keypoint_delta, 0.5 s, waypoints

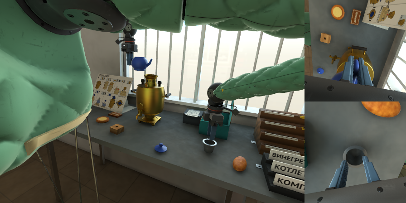R 290 352 650, -1 100 0, -11 0 -99, 34. L -146 51 1031, -1 100 0, 50 0 87, 10. Base. Camera 437, 1 28 96, 100 -3 0

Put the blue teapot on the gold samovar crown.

R500500500500500500500500500 L572509490496500492508500508 B500500500
